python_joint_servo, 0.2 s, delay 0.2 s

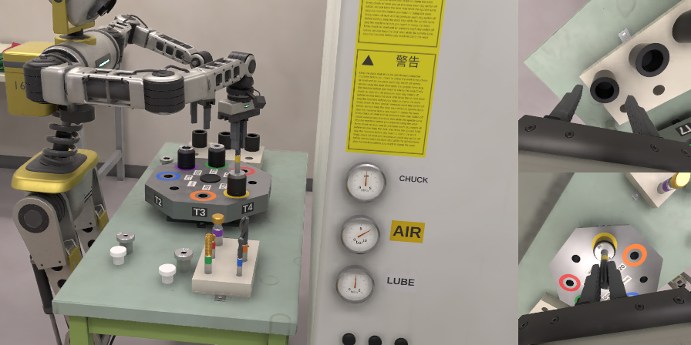R joints 91 16 -87 83 -89 94 -79, 473 -32 223, 0 0 -100, -56 -83 0, 13. L joints 81 101 -97 119 -96 75 -118, 285 446 126, 0 0 -100, 68 -73 0, 68. Torso joints 472. Base. Camera 668 -1637 767, -8 93 -36, 99 10 5
right.servo_j([1.595, 0.286, -1.519, 1.448, -1.557, 1.636, -1.378])
right.gripper.move(0.013)
left.servo_j([1.414, 1.755, -1.689, 2.076, -1.681, 1.317, -2.061])
left.gripper.move(0.068)
torso.move(0.472)
base.move(0.000, 0.000, 0.000)

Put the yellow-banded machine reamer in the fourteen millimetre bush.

right.servo_j([1.551, 0.287, -1.546, 1.451, -1.594, 1.592, -1.379])
right.gripper.move(0.000)
left.servo_j([1.414, 1.754, -1.689, 2.075, -1.681, 1.317, -2.061])
